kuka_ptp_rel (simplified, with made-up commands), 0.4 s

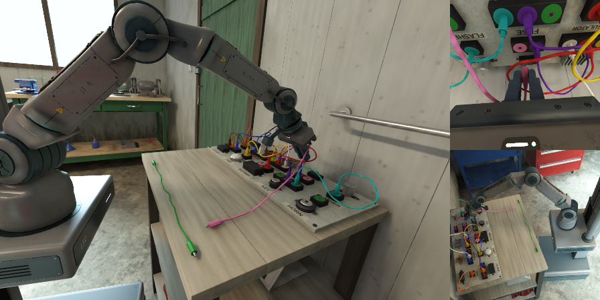R joints 15 41 22 77 -10 27 -11, 797 18 111, 61 15 -78, -25 97 -1, 11. Torso joints 387. Base. Camera 386 -521 318, 24 92 -31, 97 -23 7

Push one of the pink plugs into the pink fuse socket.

PTP_REL {A1 -0.84, A2 4.94, A3 -0.80, A4 -3.35, A5 -0.64, A6 -1.53, A7 -0.62}
GRIP(0.0)
